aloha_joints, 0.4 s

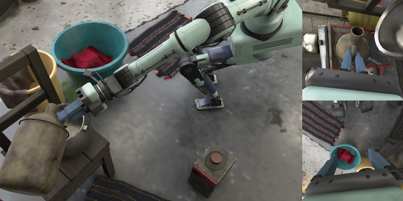R joints -42 21 -14 88 -21 70 33, 372 -35 714, 0 0 -100, 0 100 0, 94. L joints 37 52 26 60 9 -30 45, 624 542 584, 84 49 -24, -25 -4 -97, 14. Torso joints 24. Camera 391 966 1218, -4 -60 -80, -100 5 1
[0.653, 0.913, 0.461, 1.051, 0.154, -0.531, 0.791, 0.15, -0.738, 0.361, -0.242, 1.529, -0.358, 1.230, 0.585, 1.00, 0.024]

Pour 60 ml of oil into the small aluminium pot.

[0.632, 0.984, 0.432, 1.041, 0.010, -0.713, 0.781, 0.00, -0.738, 0.359, -0.242, 1.531, -0.359, 1.229, 0.585, 1.00, 0.024]
